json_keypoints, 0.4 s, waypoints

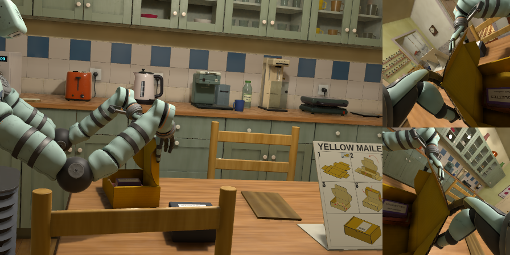R 632 -120 169, 3 31 -95, 59 76 27, 60, tips 13 3 105, 18 75 105, 3 76 105. L 623 76 170, 6 -30 -95, -66 70 -26, 61, tips 12 -2 104, 18 -75 105, 3 -76 105. Base. Camera 245 -1484 460, 33 94 -14, 95 -32 8
{"right": {"points": [628.6, -156.7, 282.8, 608.5, -150.2, 158.1, 655.5, -89.0, 179.4], "thumb": [12.6, 3.0, 104.8], "index": [17.9, 75.4, 105.5], "middle": [3.4, 75.9, 105.3]}, "left": {"points": [616.2, 112.4, 283.9, 596.6, 104.4, 159.1, 650.0, 47.8, 180.3], "thumb": [11.9, -2.3, 104.3], "index": [17.7, -75.5, 105.5], "middle": [3.4, -75.5, 105.1]}, "base": [0.0, 0.0, 0.000]}

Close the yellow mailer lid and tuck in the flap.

{"right": {"points": [612.0, -143.5, 280.1, 596.8, -127.1, 157.2, 642.3, -78.4, 177.8], "thumb": [12.9, 3.1, 104.9], "index": [17.9, 75.6, 105.5]}, "left": {"points": [600.4, 96.7, 280.8, 583.6, 82.6, 156.1, 641.0, 31.6, 180.1], "thumb": [13.3, -3.2, 104.2], "index": [17.7, -75.0, 105.4], "middle": [3.3, -75.7, 105.1]}, "base": [0.1, 0.1, 0.000]}
